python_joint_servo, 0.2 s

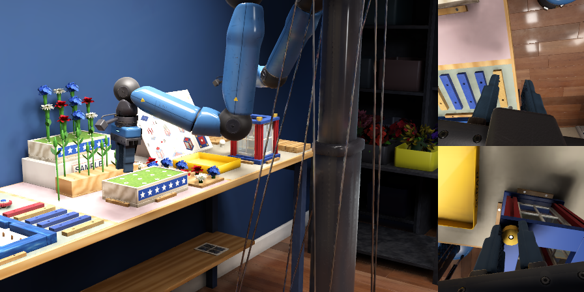R joints 31 34 68 0 -102 131, 552 -500 1036, 0 0 -100, 31 -95 0, 22. L joints 26 -2 115 0 -109 -135, 388 365 1009, 5 3 -100, -94 33 -4, 33. Torso joints 845. Base. Camera -768 1613 1425, 54 -82 -21, -83 -55 0
right.servo_j([0.543, 0.592, 1.192, 0.002, -1.784, 2.286])
right.gripper.move(0.022)
left.servo_j([0.452, -0.044, 2.005, -0.002, -1.903, -2.362])
left.gripper.move(0.033)
torso.move(0.845)
base.move(0.000, 0.000, 0.000)

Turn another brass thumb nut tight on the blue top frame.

right.servo_j([0.544, 0.590, 1.198, 0.002, -1.787, 2.378])
right.gripper.move(0.037)
left.servo_j([0.452, -0.044, 2.006, -0.002, -1.903, -2.361])
